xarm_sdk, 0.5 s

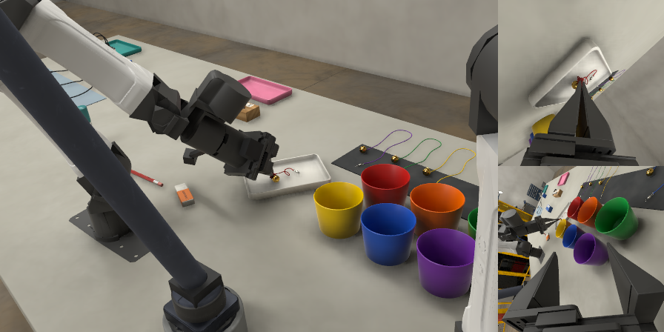R 252 -264 116, 42 84 -34, 57 -54 -62, 75. L 312 168 25, 65 -34 -68, 75 14 65, 2. Camera -243 -375 500, 59 63 -51, 67 -73 -12
right.set_servo_cartesian([252.2, -263.8, 115.8, -119.0, -44.8, -5.0])
right.set_gripper_position(850)
left.set_servo_cartesian([312.2, 167.7, 25.2, 136.3, 20.1, 82.6])
left.set_gripper_position(17)

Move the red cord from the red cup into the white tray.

right.set_servo_cartesian([252.2, -263.7, 115.8, -119.0, -44.8, -5.0])
left.set_servo_cartesian([313.3, 167.2, 26.2, 135.8, 20.2, 82.2])
left.set_gripper_position(221)
